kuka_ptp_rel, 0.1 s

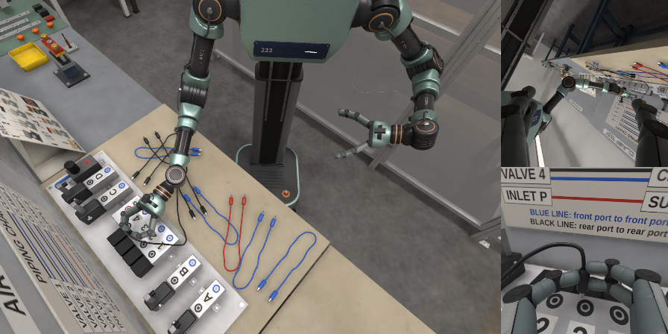R joints 5 16 71 93 26 11, 629 -485 926, 85 -52 -10, -51 -86 12, 6, tips 0 -13 129, 12 9 130, -12 10 131. L joints -14 51 116 -62 86 27, 303 188 1064, -23 -91 -35, 93 -10 -36, 126, tips 0 75 145, 12 -74 147, -12 -74 147. Torso joints 803. Base. Camera 869 -109 1780, -51 0 -86, -4 100 2

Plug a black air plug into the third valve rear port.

R: PTP_REL {A1 0.04, A2 -0.03, A3 -0.03, A4 0.01, A5 0.00, A6 -0.06}
R: GRIP(0.0)
R: SET_thumb({thumb_x 0.0, thumb_y -2.0, thumb_z 2.0})
R: SET_index({index_x 0.0, index_y 1.9, index_z 1.5})
R: SET_middle({middle_x 0.0, middle_y 2.0, middle_z 2.0})
L: PTP_REL {A1 0.06, A2 -0.05, A3 -0.08, A4 -0.01, A5 0.08, A6 0.00}
